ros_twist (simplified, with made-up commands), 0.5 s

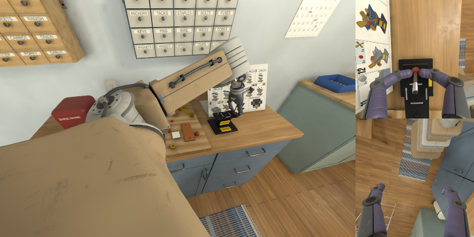R 295 -182 255, 0 0 -100, 0 100 0, 126, tips 0 -74 146, 0 74 147. L 563 413 92, 25 -4 -97, -21 -98 -1, 12, tips 0 16 131, 0 -13 131. Base. Head 65 42. Camera 55 76 521, 31 67 -67, 91 -42 0

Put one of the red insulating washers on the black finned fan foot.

right_twist: {linear: {x: 0.000, y: 0.000, z: 0.000}, angular: {x: 0.00, y: 0.00, z: 0.00}}
right_gripper: {position: 0.126}
right_thumb: {thumb_x: 0.000, thumb_y: 0.000, thumb_z: 0.000}
right_index: {index_x: 0.000, index_y: 0.000, index_z: 0.000}
left_twist: {linear: {x: 0.000, y: 0.001, z: 0.010}, angular: {x: 0.00, y: 0.00, z: 0.00}}
left_gripper: {position: 0.024}
left_thumb: {thumb_x: 0.000, thumb_y: 0.020, thumb_z: 0.002}
left_index: {index_x: 0.000, index_y: -0.024, index_z: 0.004}
cmd_vel: {linear: {x: 0.000, y: 0.000}, angular: {z: 0.000}}
head: {pan: 0.00, tilt: 0.00}
